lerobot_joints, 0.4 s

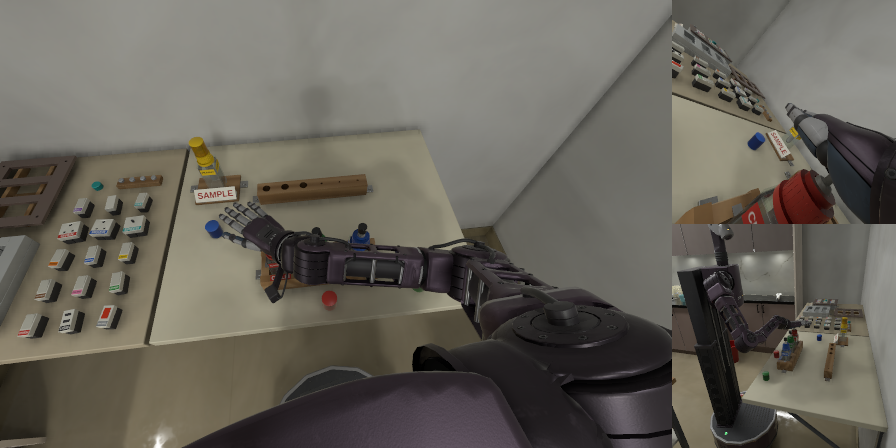R joints 29 30 -68 113 -10 -47 54, 455 47 111, 39 25 -89, 74 49 46, 25, tips 46 87 63, 23 122 80, 4 127 88, -15 122 82, -34 103 71. Torso joints 772. Base. Head -19 58. Camera 114 -24 659, 51 -17 -84, -32 -95 0
{"j1.pos": 29.2, "j2.pos": 29.9, "j3.pos": -68.3, "j4.pos": 113.1, "j5.pos": -9.7, "j6.pos": -47.5, "j7.pos": 54.4, "grip.pos": 31, "thumb_x.pos": 46.3, "thumb_y.pos": 87.1, "thumb_z.pos": 62.6, "index_x.pos": 22.7, "index_y.pos": 121.9, "index_z.pos": 80.0, "middle_x.pos": 3.7, "middle_y.pos": 126.8, "middle_z.pos": 88.5, "ring_x.pos": -14.5, "ring_y.pos": 121.9, "ring_z.pos": 81.9, "little_x.pos": -33.9, "little_y.pos": 103.0, "little_z.pos": 71.4, "t1.pos": 771.5, "forward.pos": 0.0, "left.pos": 0.0, "turn_left.pos": 0.0, "pan.pos": -18.6, "tilt.pos": 57.5}

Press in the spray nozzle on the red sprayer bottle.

{"j1.pos": 27.3, "j2.pos": 29.4, "j3.pos": -67.9, "j4.pos": 110.3, "j5.pos": -12.3, "j6.pos": -44.2, "j7.pos": 55.6, "grip.pos": 31, "thumb_x.pos": 46.8, "thumb_y.pos": 87.0, "thumb_z.pos": 62.5, "index_x.pos": 22.6, "index_y.pos": 121.6, "index_z.pos": 80.6, "middle_x.pos": 3.7, "middle_y.pos": 129.5, "middle_z.pos": 85.0, "ring_x.pos": -14.6, "ring_y.pos": 121.8, "ring_z.pos": 82.1, "little_x.pos": -33.9, "little_y.pos": 103.1, "little_z.pos": 71.3, "t1.pos": 770.6, "forward.pos": 0.0, "left.pos": 0.0, "turn_left.pos": 0.0, "pan.pos": -18.5, "tilt.pos": 57.6}
